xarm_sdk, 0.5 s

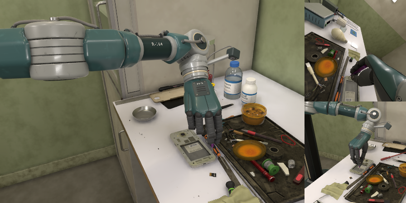R 666 -332 65, 2 -13 -99, -28 -95 12, 0, tips 15 41 124, 25 55 126, 6 53 125, -10 41 62, -21 40 56. Camera 398 -757 447, 26 83 -49, 94 -33 -8
arm.set_servo_cartesian([665.7, -331.7, 65.4, 173.0, -3.4, -16.1])
arm.set_gripper_position(0)
arm.move_thumb(14.6, 41.4, 124.0)
arm.move_index(24.9, 55.1, 126.0)
arm.move_middle(6.3, 53.4, 124.7)
arm.move_ring(-9.7, 40.9, 61.7)
arm.move_little(-21.5, 40.1, 55.5)

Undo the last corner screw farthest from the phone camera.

arm.set_servo_cartesian([665.8, -331.7, 58.7, 173.0, -3.4, -16.1])
arm.set_gripper_position(3)
arm.move_thumb(15.2, 45.0, 122.9)
arm.move_index(23.2, 51.0, 124.5)
arm.move_middle(6.4, 53.8, 125.0)
arm.move_ring(-9.7, 41.0, 61.7)
arm.move_little(-21.2, 40.1, 55.5)
